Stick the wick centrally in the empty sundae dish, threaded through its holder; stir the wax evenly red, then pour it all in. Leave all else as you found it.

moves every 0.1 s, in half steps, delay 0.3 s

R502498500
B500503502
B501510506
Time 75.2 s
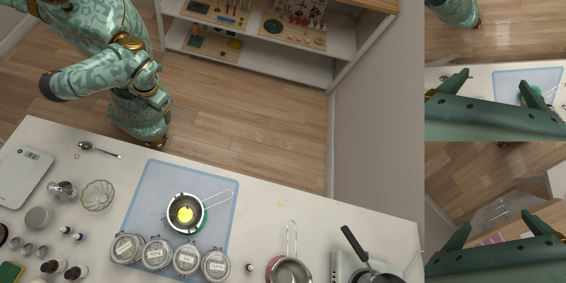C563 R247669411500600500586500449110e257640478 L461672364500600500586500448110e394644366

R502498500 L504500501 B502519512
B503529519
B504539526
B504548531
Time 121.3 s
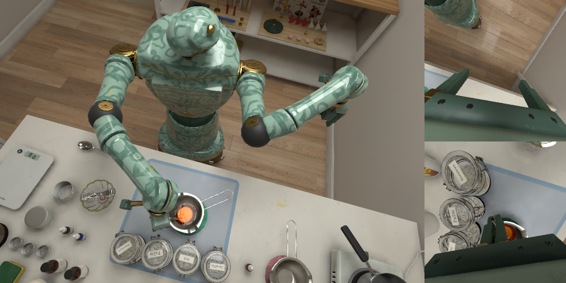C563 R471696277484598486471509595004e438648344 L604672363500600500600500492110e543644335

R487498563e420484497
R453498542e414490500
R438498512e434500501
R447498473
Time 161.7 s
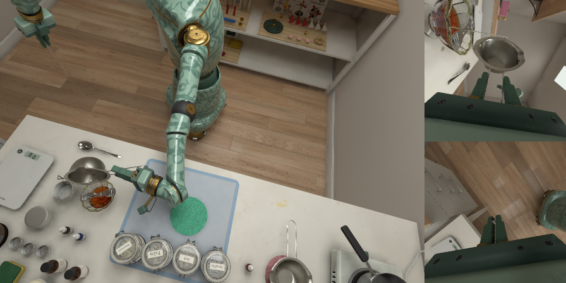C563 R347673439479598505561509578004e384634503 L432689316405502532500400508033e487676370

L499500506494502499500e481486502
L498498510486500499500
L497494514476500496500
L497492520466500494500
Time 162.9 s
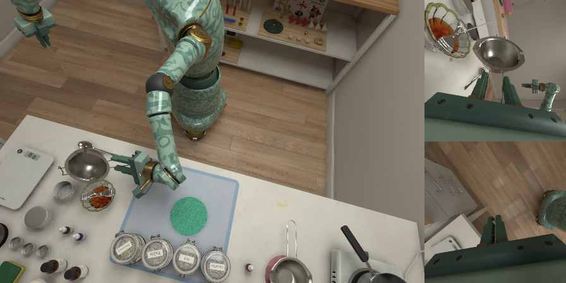C563 R347673439479598505561509578004e384634503 L430689325407527524490417555033e466648378

L496494524463500491500
L496490524463502491500
L495478528461500491500
L494468532461500491500
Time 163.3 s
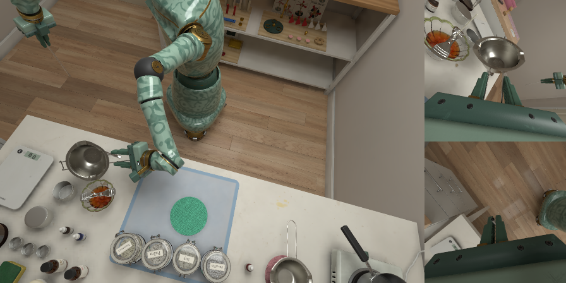C563 R347673439479598505561509578004e384634503 L429690329409539514485437576033e458639385

L494460535463498491500
L494456535463498491500
L494454534464498489500
L496454534464500489500
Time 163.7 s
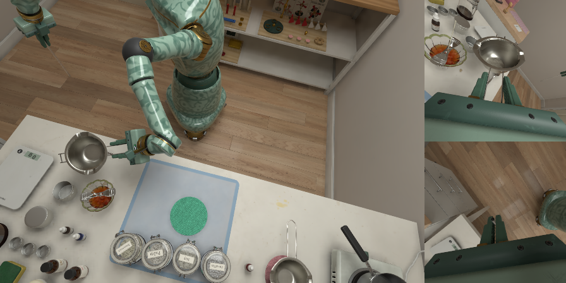C563 R347673439479598505561509578004e384634503 L428684336412548501480461590033e449630397

L504458528464498489500
L519466515467498492500
L548480489479496495500
L579498463488494497500
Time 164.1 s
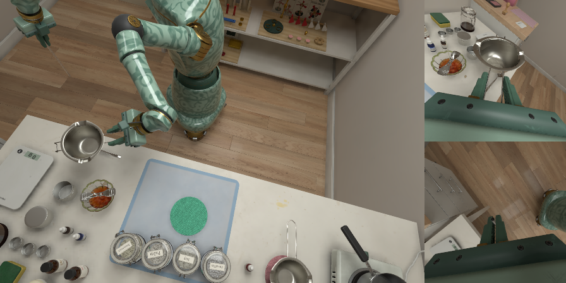C563 R347673439479598505561509578004e384634503 L427676342417554486476489596033e441623412

L597510447496492499500
L600514442498492501500
L600516442500492500500
L600516442500492500500
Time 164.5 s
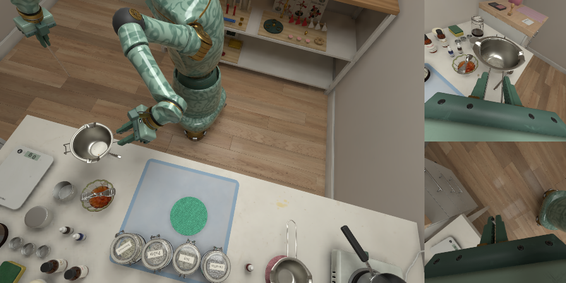C563 R347673439479598505561510579004e384634503 L441674336420555477472500596033e447621407

L600516442500492500500
L600516442498492501500
L600516442498492501500
L600516442500492500500
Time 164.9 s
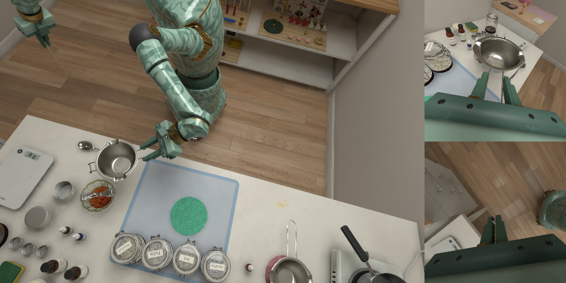C563 R347673439479598505561510578004e384634503 L461678324421555474468499595033e462622392

L598514441500492500500
L598514443498492501500
L598514443498492501500
L598516443500492502500
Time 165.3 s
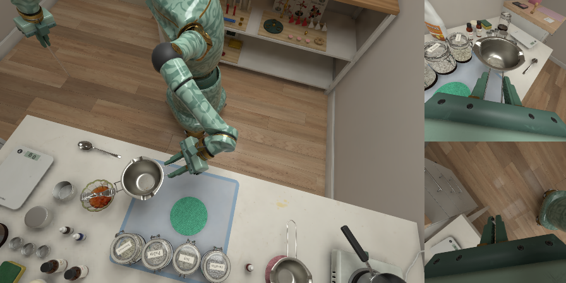C563 R347673439479598505561510578004e384634503 L482682312422556470463499593033e480628381

L596522443500492502500
L589532447498494501500
L562556464
L533580481495500505500
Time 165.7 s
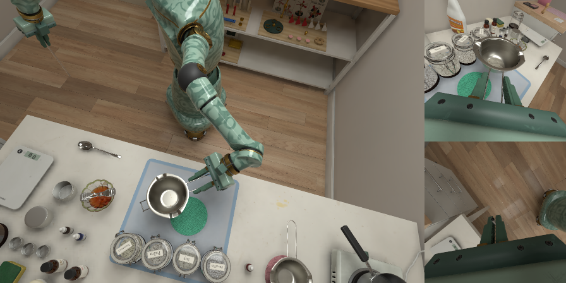C563 R347673439479598505561510578004e384634503 L502686300423555467459499591033e499640374

L512586493
L504584499497500505500
L500568500
L500550500
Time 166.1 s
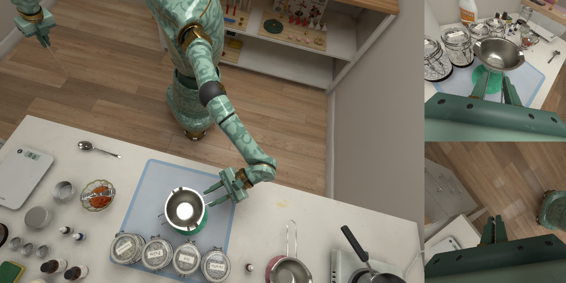C563 R347673439479598505561510578004e384634503 L511701295423553465459500591033e512654372

L500532502
L501520502500500500523
L500508502
hold
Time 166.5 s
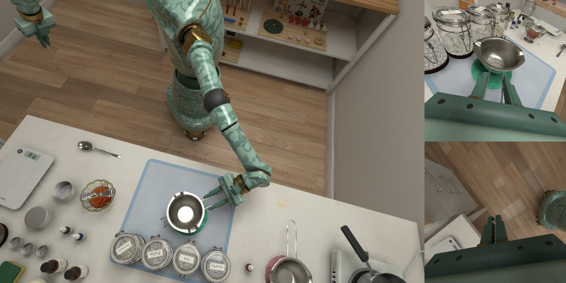C563 R347673439479598505561510578004e384634503 L512713295422552464459500591033e515661371

hold
L502498500
hold
hold
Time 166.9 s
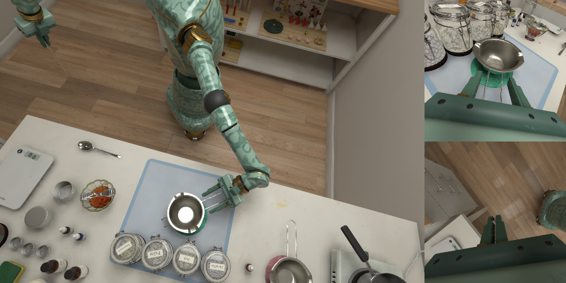C563 R347673439479598505561510578004e384634503 L511714295422552464459500591056e516661371

hold
hold
L503488503
L509472504
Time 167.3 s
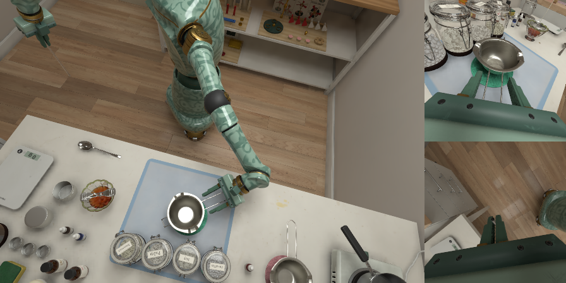C563 R347673439479598505561509578004e384634503 L511714295422552464459500591056e516661372

L515444508
L517424514
L512410528
L504408542
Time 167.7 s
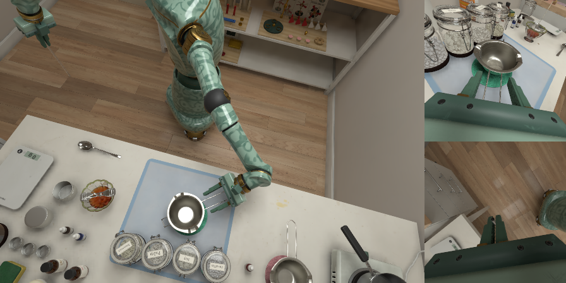C563 R347673439479598505561509578004e384634503 L513709296422552465459500591056e515658372

L492408558
L482416566
L478424567
L481434563
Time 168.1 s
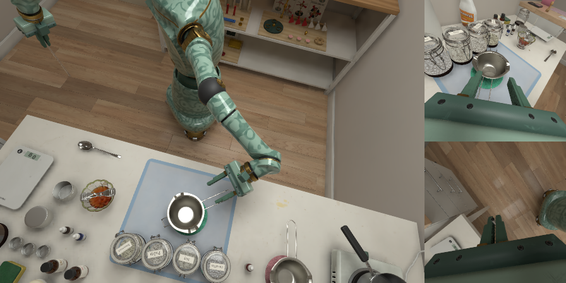C563 R347673439479598505561509578004e384634503 L514691304422552464458501591056e507643373

L486450548
L491468531
L495486513
hold
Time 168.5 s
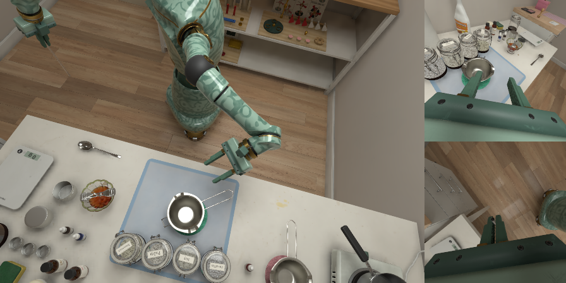C563 R347673439479598505561509578004e384634503 L510677316422552464458501591056e498628379

hold
hold
B501502502
B503504507
